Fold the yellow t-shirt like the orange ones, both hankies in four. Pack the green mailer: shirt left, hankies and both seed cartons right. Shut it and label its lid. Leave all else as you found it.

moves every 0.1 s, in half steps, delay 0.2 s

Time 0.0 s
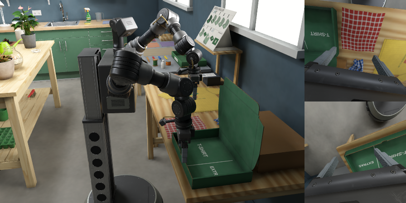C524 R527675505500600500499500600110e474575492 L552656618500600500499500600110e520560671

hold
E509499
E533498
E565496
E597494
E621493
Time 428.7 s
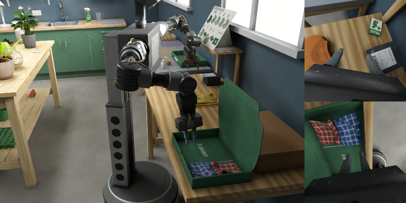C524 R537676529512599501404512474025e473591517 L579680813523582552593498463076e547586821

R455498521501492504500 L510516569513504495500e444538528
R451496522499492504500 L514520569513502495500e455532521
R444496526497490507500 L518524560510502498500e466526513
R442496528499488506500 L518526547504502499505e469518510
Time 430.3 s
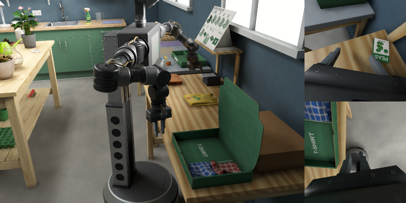C524 R502674546500600500412500453025e450593520 L591696846526574562592501461088e534599827

R498500500 L500500500
hold
hold
L500500500500506498500
L502500502500510498500
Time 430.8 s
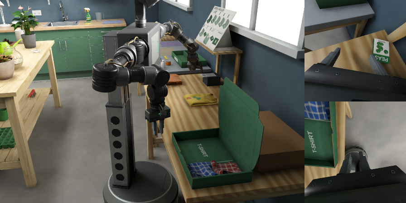C524 R502674546500600500412500453025e450593520 L591697846526574562592501460088e534599827

L505498505500516498500
L507498507502520498503
L509498506502526498500
L512498508501532496505
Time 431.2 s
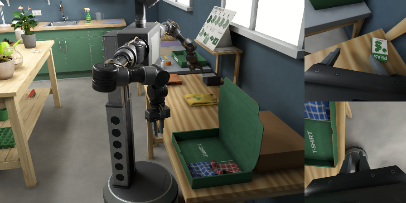C524 R502674546500600500412500453025e450593520 L592696847533574559587499451088e529599829

L512496508501534496500
L510496508501534496500e449500512
Re504498499 L512496508499534496500
L512496508501534496503
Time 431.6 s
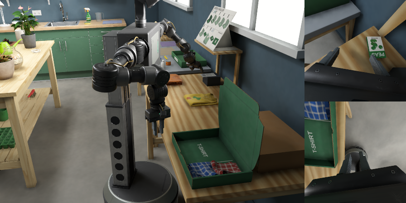C524 R502674546500600500412500453025e450593520 L594696848546572552576499435093e522598832

L512496508501534494500
L511498506501536494500
L511498506501534496500
L513498504501534496504
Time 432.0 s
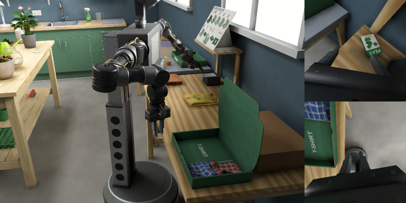C524 R502674546500600500412500453025e450593520 L597695850561570538555497417096e514597833

L513498504501534496500
L513498502501534496500
L515500501501534496500
L517502503501534496503
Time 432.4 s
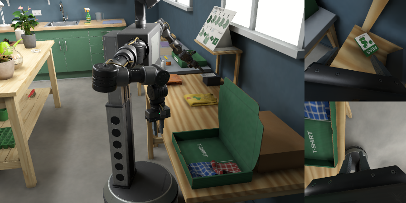C524 R502674546500600500412500453025e450593520 L600695851570568522533497406100e513597833

L520504500501534496500
L522504500501532496500
L524504497501532496500
L522506498501534496504
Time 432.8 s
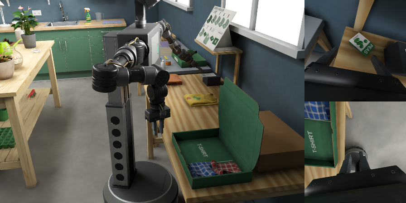C524 R502674546500600500412500453025e449593520 L604696851575566505510497401103e517599833

L524506495501534496500
L522508496501534496500e540536484
L524508495501532496500e537544482
L520508498502532498500
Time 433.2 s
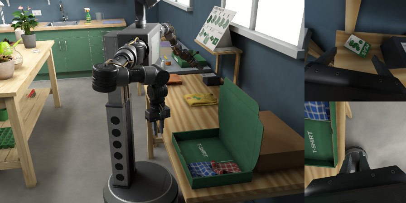C524 R502674546500600500412500453025e449593520 L609697850576563487485498401107e526604830

L520504496501528496500
L515504495501524496503
L513504495500518498500
R500500500 L508502498500512498500
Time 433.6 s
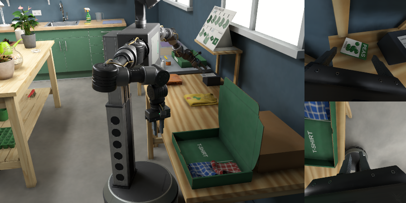C524 R502674546500600500412500453025e449593520 L612698849573562472465499406107e532616825

L502502500
L498500500502502500500
hold
hold
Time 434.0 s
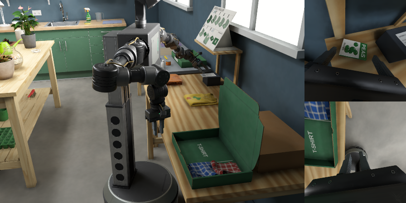C524 R502674546500600500412500453025e450593520 L613699849572562468460499409110e533624823

hold
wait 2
L504502499
L505504497
L507508496
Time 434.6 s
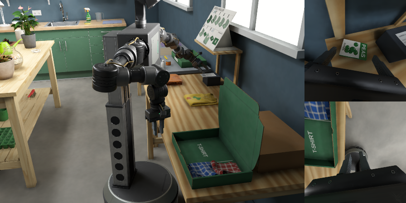C524 R502674546500600500412500453025e450593520 L613698849572562468459500409110e533623823

L512508498
L515512495
L517514493
L517514493
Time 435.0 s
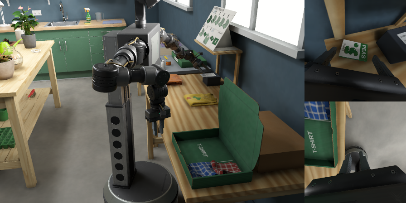C524 R502674546500600500412500453025e450593520 L615700848572562468459500409110e534627821

L517514493
L517514494
L515518495
L513516495
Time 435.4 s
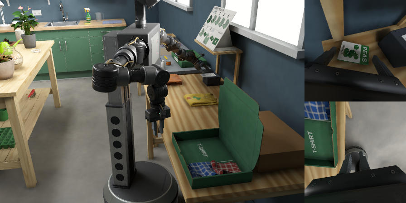C524 R502674546500600500412500453025e450593520 L618702847572562468459500409110e536631819

L509514496
L507510496
L504508499
hold
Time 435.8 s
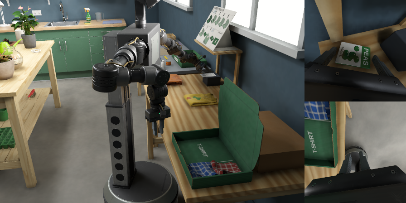C524 R502674546500600500412500453025e450593520 L621706846572562468459500409110e538637814

hold
hold
L500498500500500500495
hold
hold
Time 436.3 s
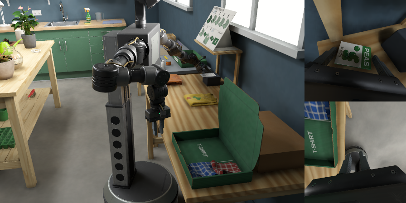C524 R502674546500600500412500453025e450593520 L621707846572562468459500409110e538638814

hold
L500500500500500500495
hold
L500500500500500500495
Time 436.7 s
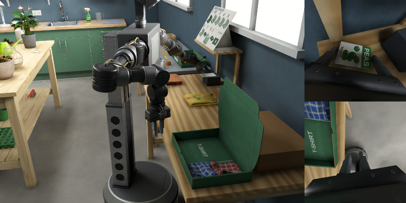C524 R502674546500600500412500453025e450593520 L622707846572562468459500409100e538637814

hold
hold
hold
L500500500500500500495
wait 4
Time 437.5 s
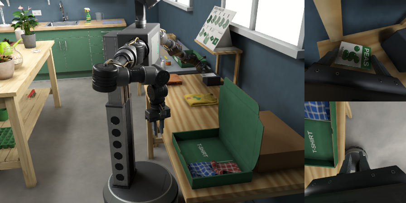C524 R502674546500600500412500453025e450593520 L622707846572562468459500409098e539637814

L496496501
L493492504
L487484507
L481480508e487482517
L475472509
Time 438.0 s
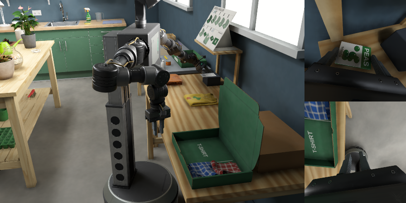C524 R502674546500600500412500453025e450593520 L620705846572562468459500409098e537636815

L472470504
L465466501e487428537
L456468495e486402544
L447470492e476394544
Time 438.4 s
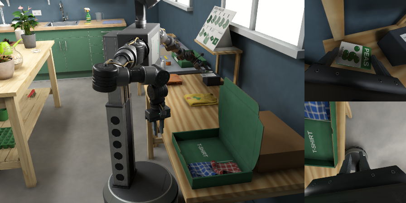C524 R502674546500600500412500453025e450593520 L615700848572562468459500409098e535626821

L443474489e461406539
L443476483e444418534
L445476479e433434530
L450476473e429446524
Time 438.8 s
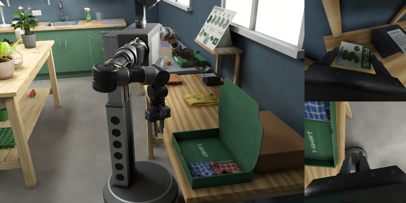C524 R502674546500600500412500453025e450593520 L604694846572562469460501408098e527606829

L453478469
L456478462
L459480459498504500500
L462482455498506500500
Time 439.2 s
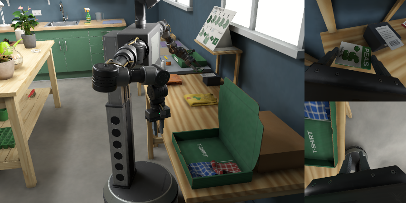C524 R502674546500600500412500452025e450593520 L594690840572562469460500408098e513596833

L468486451500506500500
L471486449500504500500
L473488448500504500500
L473488446500504500500
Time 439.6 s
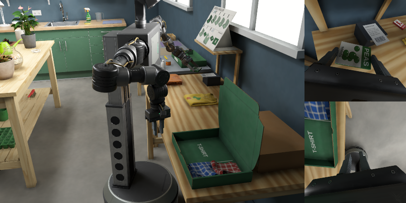C524 R502674546500600500412500453025e450593520 L588687831571562466457500410098e507592834

L473488446498504500500
L473488446498506500500e473484499
L475488448
L478490451500504500500
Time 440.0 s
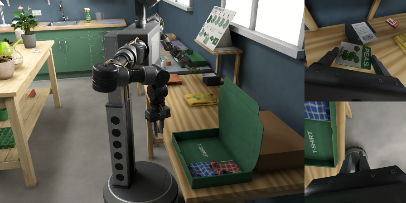C524 R502674546500600500412500453025e450593520 L581684819570562464454500411098e500586834

L479492457500504500500
L483492465
L486492470500502500500
L489496478500502500500
